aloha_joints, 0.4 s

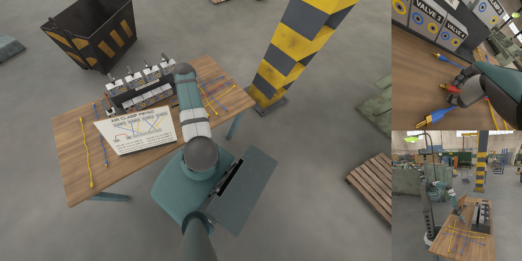R joints 41 82 83 -22 5, 516 -368 834, 4 4 -100, 71 -70 0, 28, tips 15 25 124, 21 68 125, 4 67 125. Torso joints 880. Base. Head -51 63. Camera -21 124 1812, 28 -35 -89, -78 -62 0
[0.710, 1.432, 1.444, -0.382, 0.090, 0.29, 0.015, 0.025, 0.124, 0.021, 0.068, 0.125, 0.004, 0.067, 0.125, 0.880, 0.000, 0.000, 0.000, -0.897, 1.101]

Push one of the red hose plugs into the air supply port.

[0.710, 1.435, 1.442, -0.380, 0.091, 0.18, 0.015, 0.030, 0.124, 0.021, 0.061, 0.126, 0.004, 0.064, 0.126, 0.880, 0.000, 0.000, 0.000, -0.896, 1.100]
